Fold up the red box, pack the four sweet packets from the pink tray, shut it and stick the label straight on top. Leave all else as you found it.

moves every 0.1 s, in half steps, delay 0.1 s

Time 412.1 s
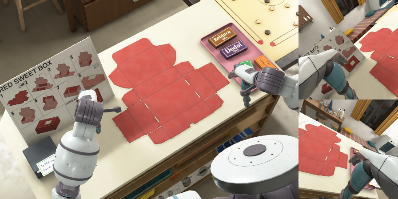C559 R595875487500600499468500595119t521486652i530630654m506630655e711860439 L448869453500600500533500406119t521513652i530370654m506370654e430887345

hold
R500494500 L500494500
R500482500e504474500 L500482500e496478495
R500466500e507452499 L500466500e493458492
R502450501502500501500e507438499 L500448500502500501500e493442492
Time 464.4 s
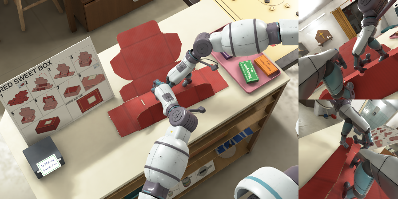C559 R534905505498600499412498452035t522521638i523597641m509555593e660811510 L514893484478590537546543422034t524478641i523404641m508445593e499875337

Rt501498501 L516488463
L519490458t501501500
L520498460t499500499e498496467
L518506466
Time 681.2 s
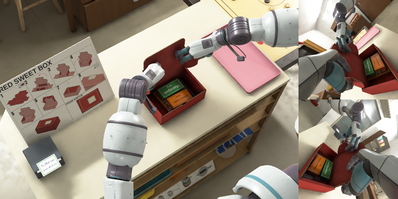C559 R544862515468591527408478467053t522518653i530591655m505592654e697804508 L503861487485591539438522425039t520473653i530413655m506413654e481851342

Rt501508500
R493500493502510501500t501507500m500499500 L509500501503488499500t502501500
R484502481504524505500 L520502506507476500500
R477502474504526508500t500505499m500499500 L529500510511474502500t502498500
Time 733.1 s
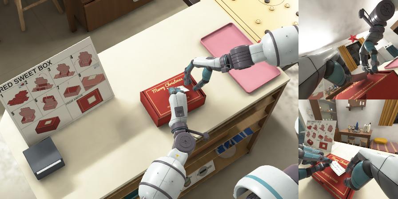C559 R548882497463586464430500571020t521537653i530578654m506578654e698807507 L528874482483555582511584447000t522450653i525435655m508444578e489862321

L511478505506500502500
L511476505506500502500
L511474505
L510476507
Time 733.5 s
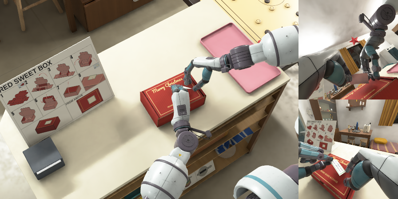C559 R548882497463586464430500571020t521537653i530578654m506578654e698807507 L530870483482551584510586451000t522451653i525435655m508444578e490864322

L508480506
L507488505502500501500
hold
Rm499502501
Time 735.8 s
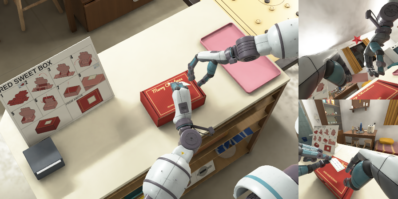C559 R552875498463582457424500565021t521537653i530578654m506578654e703799507 L528866482473551582516586452000t523451653i525435655m508444578e492866324

L496502499497470501500e528536534
L496502499498470499500
L494502501498472499500
L496502502497478501500
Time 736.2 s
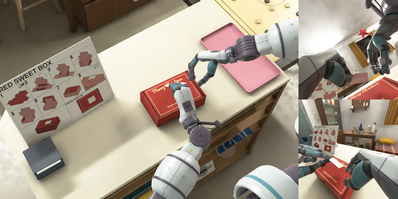C559 R552875498463582457424500565020t521537653i530578654m506578654e703799507 L526867482459552574526585455000t523451653i525435655m508444578e498873331

L499502502497484501500
L500502500500490500500
hold
hold
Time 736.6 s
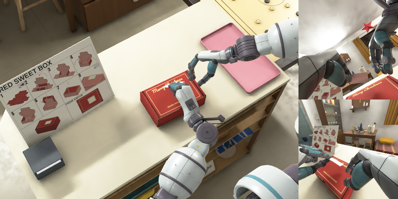C559 R552875498463582457424500565020t521537653i530578654m506578654e703799507 L526867482452553570531585457000t523451653i525435655m508444578e501877333

hold
hold
L497506501
L493516500
L493526495497500498500t504489497
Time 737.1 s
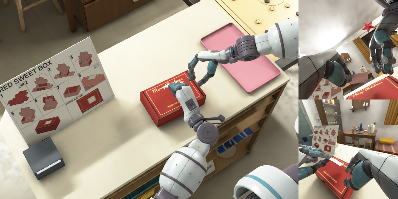C559 R552875498463582457424500565020t521537653i530578654m506578654e703799507 L525868482451553570531585457000t523451653i525435655m508444578e501877333

L497532493495500497500e498498489
L501536491493500495500e498498492
L501536491490500493500
L501534496484500489500
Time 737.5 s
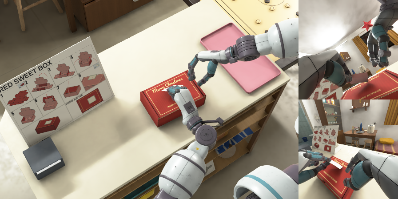C559 R552875498463582457424500565020t521537653i530578654m506578654e703799507 L525874481453557568533582454000t522450653i525435655m508444578e501877331

L498526499479500485500
L498520503477500484500
L498514503477500484500
L498508503479500485500e484484523
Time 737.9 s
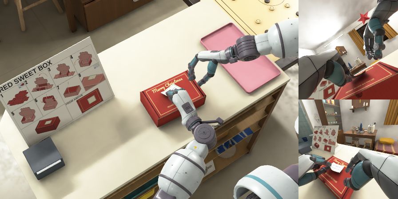C559 R552875498463582457424500565020t521537653i530578654m506578654e703799507 L525880480459570559540572443000t522450653i525435655m508444578e500876333

L498504503479500485500
L498502503479500485500
L498502503480500486500
L499502502485500490500
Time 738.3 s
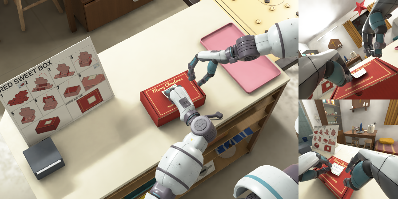C559 R552875498463582457424500565020t521537653i530578654m506578654e703799507 L525882480466581548547558433000t522450653i525435655m508444578e498873338

L499500502488500492500
hold
hold
L500500500
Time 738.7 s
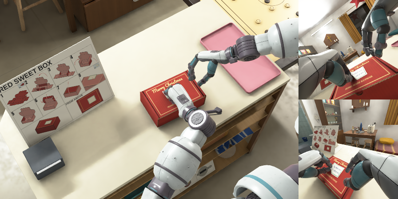C559 R552875498463582457424500565020t521537653i530578654m506578654e703799507 L525882480470586542549551430000t522450653i525435655m508444578e497872340

hold
hold
R490502493499502497500
R476504486498506492500
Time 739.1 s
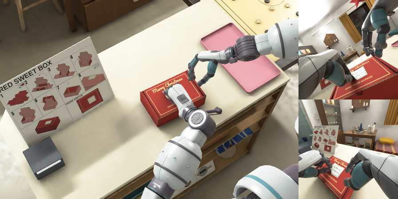C559 R552875498463582457424500565020t521537653i530578654m506578654e702799507 L525882480470586542549552430000t522450653i525435655m508444578e497872340

R457504475499512487500
R445506467500516483500e425510514
R438506462499518480500e412504515
R440508464499518480500e407502511
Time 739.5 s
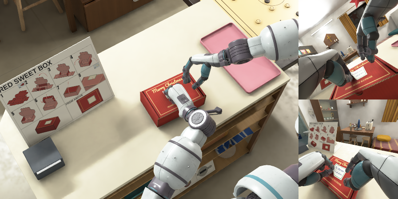C559 R543877493467585458431508571020t521537653i530578654m506578654e689801510 L525882480470586542549552430000t522450653i525435655m508444578e497872340

R455512474500512486500e429506507
R475518483502506494500e457510502
R491522492501502498500
R499520494
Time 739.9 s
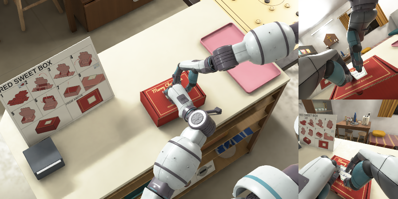C559 R535880488471587460437514576020t521537653i530578654m506578654e679802511 L525882480470586542549551430000t522451653i525435655m508444578e497872340

R499518497
R498514496
Rm500501501
hold
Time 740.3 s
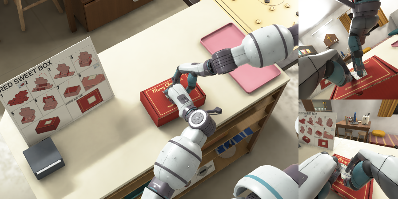C559 R535882488471587461437513577020t521537653i530578654m506576653e679804511 L525882480470586542549552430000t522450653i525435655m508444578e497872340

Rm500503502
hold
Rm500504503
Lt502495498i501506498
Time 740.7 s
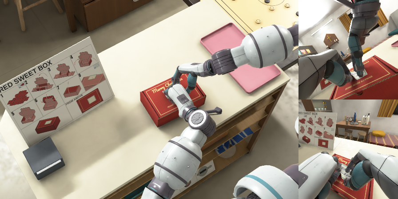C559 R535882488471587461437513577020t521537653i530578654m506576653e679804511 L525882480470586542549552430000t522450653i525435655m508444578e497872340

Rm500505503 Lt500501500i500501500
R499506497498500499500 L500498500i500499500
Rm500506503
Lt501501500i500498500
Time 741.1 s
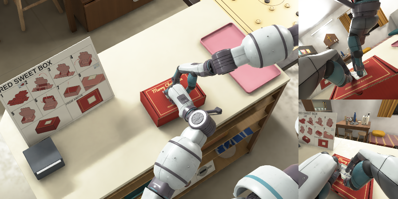C559 R535882488471588461437514577020t521537653i530578654m506576654e679804511 L525882480470586542549552430000t522453653i525435655m508444578e497872340

Rm499506503
Rm499507503 Lt501504499i499490500m500500501
Lt500508500i498485499m500501506
Lt499509500i498485499m500500507
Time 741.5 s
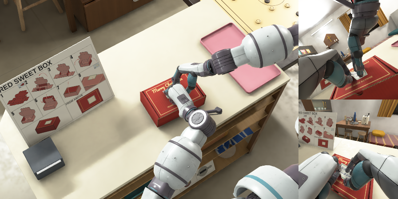C559 R535882488471588461437514577020t521537653i530578654m506577654e678804511 L525882480470586542549552430000t523456653i525432655m508444579e497872340

Rm500508504 Lt499508500i499493500m500503506
Li500500501m500502506
Lt498505500m500500506
Lm500499506
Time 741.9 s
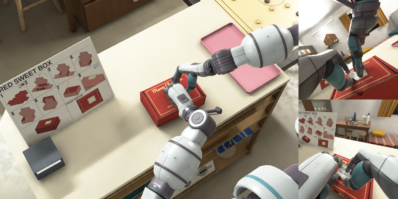C559 R535882488471588461437514577020t521537653i530578654m506577654e679804511 L525882481470586542549552430007t522461653i524422655m508447588e497872340

R498508499m499509504 Lm500500503
L499500497m500500502
hold
Rm500510504 L498498496t498503501
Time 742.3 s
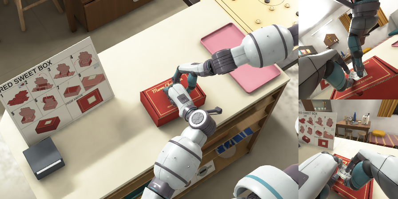C559 R535882488471588461437514577020t521537653i530578654m506577654e678804511 L525882480470586542549552430007t522462652i524423655m509446592e497872340

L499496494
L498496492
Rm499511504 L497496491499502497500t499499501
L491498489497502493500t501496500
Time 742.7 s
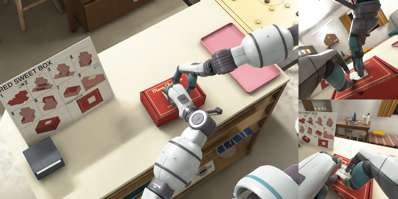C559 R535882488471588461437514577020t521537653i530578654m506577654e678804511 L525881479470586542549552430010t520465653i524423655m509446593e496872339

L485498483496504488500
L480498479496506485500e471470468
L479496478494508484500e468464466
Rm500511503 L478498482492510483500t500499500e468460466
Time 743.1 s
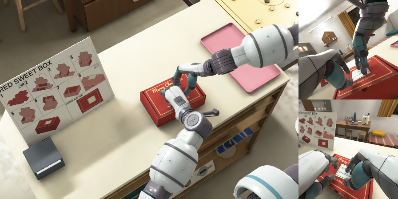C559 R535882488471588461437514577020t521537653i530578654m506578654e679804511 L522881475479589541551546427006t521461653i524423655m509446593e492867333

L478496490493514478500
L476496496491518474500
L476498500490522472500
L473498503490522469500
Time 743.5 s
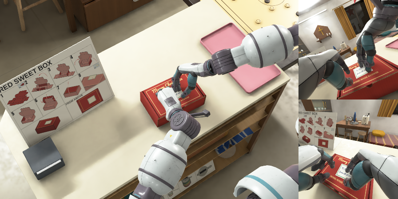C559 R535882488471588461437514577021t521537653i530578654m506579654e678804511 L519880473496593537549534419006t521460653i524423655m509446593e485857327

Rm499510504 L471498504491522467500
L471498504489524466500
L472498505490524469500
L474500506490522469500
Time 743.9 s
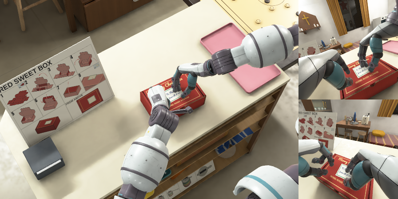C559 R535882488471588461437514577021t521537653i530578654m506579654e678804511 L515879473522593528541518410006t521460653i524423655m509446593e478847325

Rm500509504 L478510507490520472500
L480520508490518476500
L486528510492516480500
L489528509494512484500
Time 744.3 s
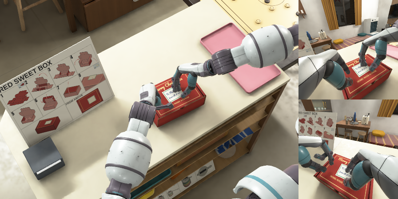C559 R535882488471588461437514577021t521537653i530578654m506579654e678804511 L512882474541589518530505405006t521460653i524423655m509446593e476843327

L493524507495508489500
L495516504497504493500
Rm499509504 L497512501498502496500
hold
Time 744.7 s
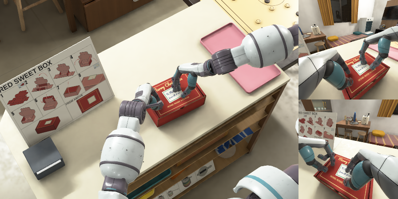C559 R535882488471588461437514577021t521537653i530578654m506579655e678804511 L511884475548586513525501403006t523461654i524423655m509446593e476843329

Rm499508504
hold
Lt497499500
R496510502504498498500 Lt497499499
R495510504509496494500 Li499500500
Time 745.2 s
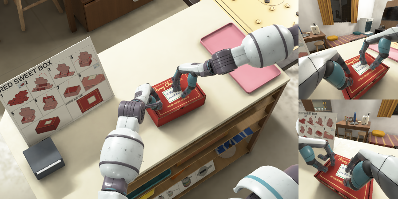C559 R535882488472588462437513577021t521537653i530578654m506578655e678804511 L511884475549586513525500403006t523460654i524423655m509446593e476843329

R490510508518494488500
R488510511526492484500
R486512513531492483500m499509503 Lt497500500
R483512510530492484500
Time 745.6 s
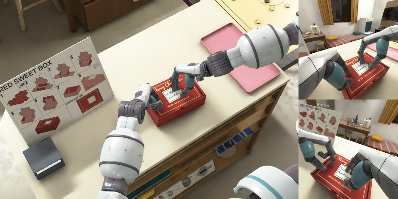C559 R534882490482595476434506575021t521537653i530578654m506578655e671800511 L511884475549586513525501403005t522460653i524424655m509446593e476843329

R477512501525492485500
R470510491519494486500m500509503
R463510484515496489500
R460512480514496490500m500507502
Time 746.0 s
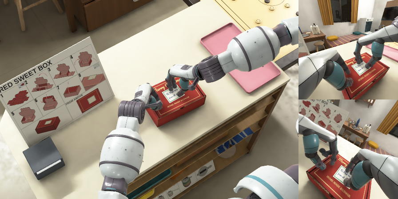C559 R529883489491599490432501573022t521537653i530578654m505581655e659798511 L511884475549586513525500403005t522460653i524424655m509446593e476843329

R461512478514496490500m500506502
R462512481512496489500m500505502
R466510493510498492500m501504502
R474510509505498496500m501503501 Li500500499
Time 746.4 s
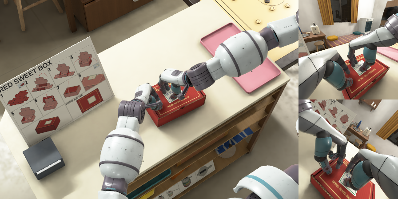C559 R522884486498600499430499572022t521537653i530578654m505581655e646797509 L511884475549586513525500403005t522460653i524424655m509446593e476843329

R488510521m501503501
R500508524m500502501
R513508526 Lt496500500
R526510525m499502501 Li500500501
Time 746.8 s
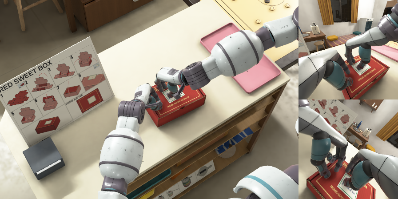C559 R521884490498600500430499571022t521537654i530578654m506580655e647798509 L511884475549586513525500403005t522460653i524424654m509446593e476843329

R533510523t500501500m499501501
R536512522 Lt495501500
R536512522 Li500499500
R534512521499500497500m500501501
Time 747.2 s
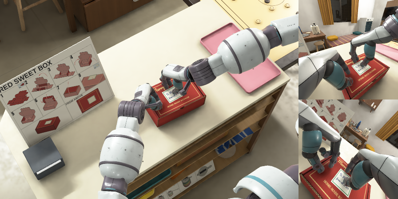C559 R528884494498600500430498571020t522539653i530578654m506580655e654798510 L511884475549586513525500403005t522460653i524424655m509446593e476843329

R532512510m500500501
R527512497t498498500 Lt495501500
R516512484
R505512479
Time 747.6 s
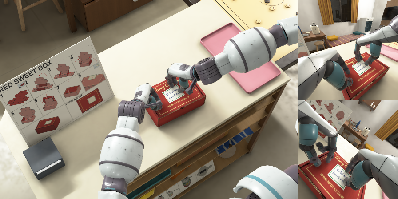C559 R533884494498600501430498571023t521538653i530581655m506580655e659798511 L511884475549586513525500403006t522461653i524424655m509446593e476843329

R490514476m500499500
R476514471i500495499m500497499 Lt495500500
R467512470i500499500m501495499 Lt495500500
R464512471m501494499
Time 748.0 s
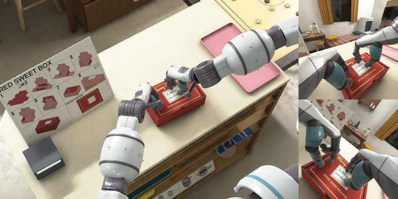C559 R529884491498600502431498572023t521537653i530578654m504583656e654799510 L512884475549586512525500403006t521461654i524424655m509446593e476843329

R465512473m502492499
R465512476t501500500m502494499
R472510481m501495498 Lt496499499
R480510484t502501500i501502500
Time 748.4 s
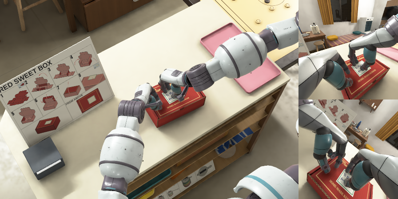C559 R523884487499600501431498572020t521537653i529576654m505579655e647801509 L511884475549586512525500403007t520461654i524424655m509446593e476843329

R487510486m501496499
Rt500501500i501503501
Ri500502501 Lt498498500
hold
Rm502496499
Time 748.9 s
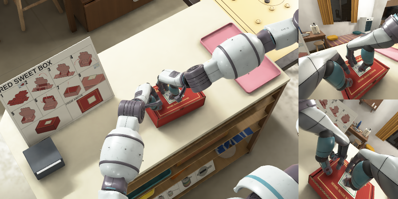C559 R522884486499600501431498572020t521538653i530578655m506578655e646801509 L511884475549586512525500403006t520461653i524424655m509446593e476843329

Rt501500500
R494508491
R494504491 L499506502t499498499
R494500491 L498496499
R495498489501496503500m501497498 L495478497t499502499i499496500
R496496488503494509500 L491454489502498504500t501508500i499493500e487472486
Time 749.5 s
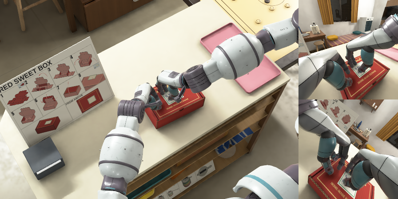C559 R521884485498600501430498571019t522538653i530579655m507576654e646801509 L511882475549586512525500403005t519460653i524423655m509446593e476842329

R500494483505494513500m500499499 L484438474503498507500t502511501i499490500
R499494480507492515500i500499500 L476432457505496511500t502510501i499492500
R498502482505492513500m500501500 L468434444506494512500i499495500
R496512488m499500500e506512499 L462432439506494512500
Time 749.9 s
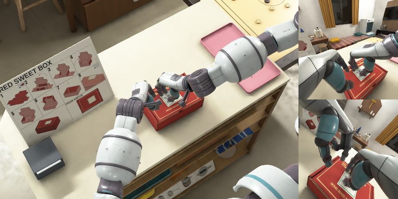C559 R521883482489599505427488567020t522538653i530579655m507576654e649804509 L506869468542589517528505404022t521471653i522413655m509446593e472833320

R499518494502498504500m499501500e500508500 L463434438506496512500
R498520499 L463432441506496512500
R500522500 L465436442506494512500
Rt500499500 L461432444506494512500
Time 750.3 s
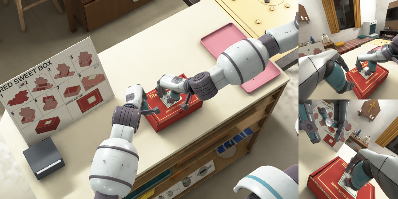C559 R521883481487599506426487566019t521539653i530578655m506578654e649804509 L498855455533591523531513406023t521472654i522412655m509446593e471822305

R497506501 L465444452505496511500
R497484501t500498501m500500501 L473458465503496507500
R509462504499502502500t500493501i500504499m500504500e517478504 L485476480502498504500
R532444510497502505500t500492501i500507500m500510501e545468509 L492488490
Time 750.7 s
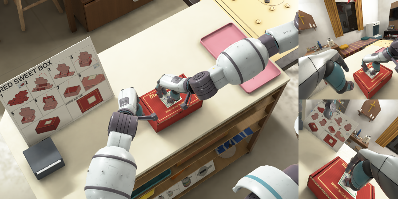C559 R521880481487599505427487567022t521537653i530579655m506579655e650803510 L492845448527592527533517407023t521472654i522412655m509446593e472812295

R559442516494502508500t500490500i500509500m500513500e579470513
R585448522493504510500m500510499e605476514
R596446527492504512500t500493500m500507499
R599446525492504512500t500495500
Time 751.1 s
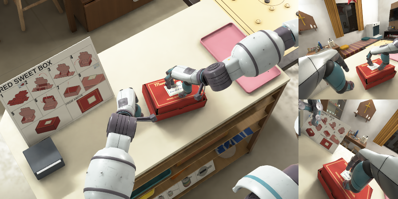C559 R535869485481598501429485569041t522529653i530588655m506593655e670797512 L492845448527592527532518407023t521472654i522412655m509446593e472812294

R596446523492504512500m500499499e633482494
R596450520490504510500t500499500m500496500e630478488
R596452523490504510500t500502500m500495500e633478480
R598454524490504510500e634482471
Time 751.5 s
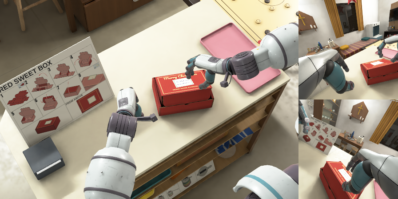C559 R554859489472596496432483572043t521526653i530588655m506590654e697794509 L492845447527592527532518407023t521472654i522412655m509446593e472812294

R595450524490504510500e633480463
R595452524490504510500e631482454
R583458521490504510500e618486452
R561470513493502507500
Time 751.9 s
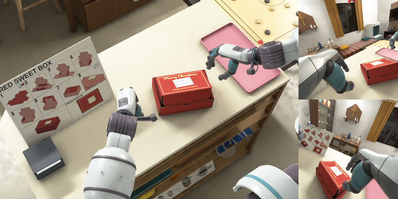C559 R573849493465593492436482575040t522527653i530588655m506588654e723790500 L492845447527592527532518407023t521472654i522412655m509446593e472812295

R535480509495502504500
R514494505
hold
hold
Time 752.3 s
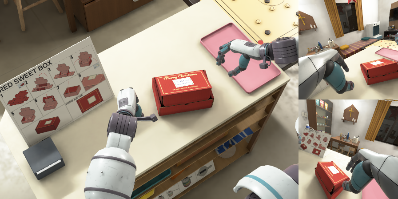C559 R577846494463592490437483576040t521527653i530588655m506588654e729790497 L492845447527592527532518407023t521472654i522412655m509446593e472812295

hold
hold
hold
hold
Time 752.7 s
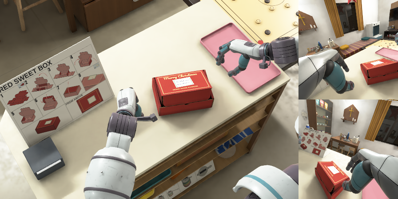C559 R578846494463592490437483576040t521527653i530588655m506588654e729790497 L492845447527592527532518407023t521472654i522412655m509446593e472812295

L500500500
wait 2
R486506495502504497500i500501500
R466516489505508493500
R439528480507514486500e388504549 L498502499
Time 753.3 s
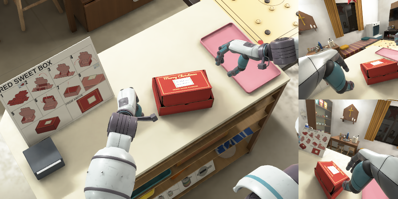C559 R575847493464593492439483577041t521527653i530589655m506588654e724790499 L493845447527592527532518407023t521472654i522412655m509446593e472812295

R418538475511520481500e347506560
R406542471514524480500e313508556
R403546467515524479500e301512542
R405544469515524479500e298512526
